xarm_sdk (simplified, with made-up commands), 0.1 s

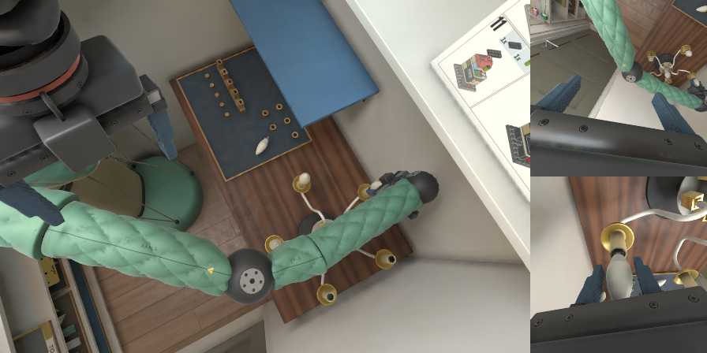R 1014 -246 269, -13 22 -97, -85 -53 0, 46. L 466 -315 932, -6 -28 -96, 83 51 -20, 110. Base. Camera 601 -399 1215, 5 24 -97, 99 -11 2
right.set_servo_cartesian([1013.6, -246.5, 269.2, -179.8, 14.8, -58.2])
right.set_gripper_position(352)
left.set_servo_cartesian([465.7, -314.5, 932.5, -168.0, 11.9, 124.2])
left.set_gripper_position(850)
base.move(0.0, 0.0, 0.0)

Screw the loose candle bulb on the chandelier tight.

right.set_servo_cartesian([1012.2, -246.6, 270.5, -180.3, 3.6, -32.7])
left.set_servo_cartesian([463.9, -315.6, 932.6, -168.1, 11.9, 124.2])
